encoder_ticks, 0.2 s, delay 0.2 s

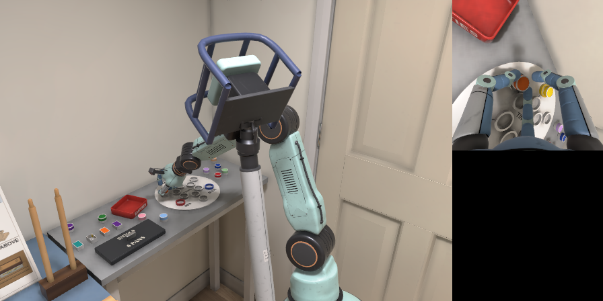R joints -28 5 109 -45 16 106, 554 242 44, 64 21 -74, 62 -71 34, 26, tips 0 -22 147, 15 8 145, -20 12 147. Torso joints 16. Base. Camera -656 670 787, 78 -46 -42, -51 -86 0
1727,2103,3286,1536,2231,3258,26,0,-22,147,15,8,145,-20,12,147,16,0,0,2048

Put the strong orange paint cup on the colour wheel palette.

1728,2107,3290,1520,2225,3274,11,0,-18,146,15,8,145,-16,7,145,16,0,0,2048
